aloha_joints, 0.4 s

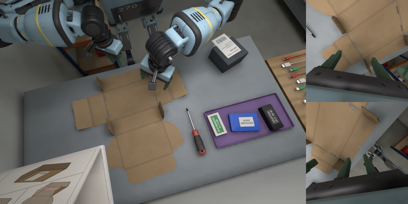R joints 144 51 -99 134 -77 80 -53, 384 -170 107, 10 11 -99, -70 -70 -14, 38. L joints 129 6 -87 76 101 -90 27, 526 -49 110, -3 -12 -99, -70 -71 11, 90. Torso joints 351. Base. Camera 807 -120 703, -32 6 -95, 30 95 -4
[2.253, 0.097, -1.511, 1.319, 1.762, -1.574, 0.464, 0.81, 2.522, 0.888, -1.723, 2.335, -1.350, 1.397, -0.932, 0.35, 0.351, 0.000, 0.000, 0.000]

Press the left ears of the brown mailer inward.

[2.241, -0.067, -1.542, 0.894, 1.712, -1.610, -0.359, 0.81, 2.559, 0.545, -1.761, 2.352, -1.399, 1.336, -0.041, 0.35, 0.350, 0.000, 0.000, 0.000]
